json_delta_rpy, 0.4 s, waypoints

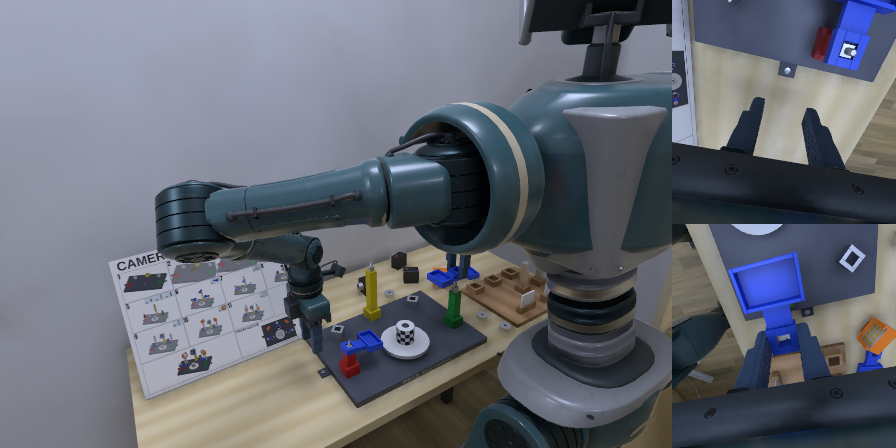R 300 -56 166, 0 1 -100, 100 0 0, 27. L 340 309 101, 0 0 -100, -100 1 0, 40. Base. Camera -294 572 662, 81 -43 -40, -49 -87 -6

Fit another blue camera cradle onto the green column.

{"right": {"position": {"x": -2.6, "y": 3.5, "z": -5.3}, "rotation": {"roll": 0.0, "pitch": 0.1, "yaw": 0.0}, "grip": 0.01}, "left": {"position": {"x": -0.1, "y": -0.6, "z": 0.2}}, "base": {"forward": -0.1, "left": 0.0, "turn_left": 0.0}}
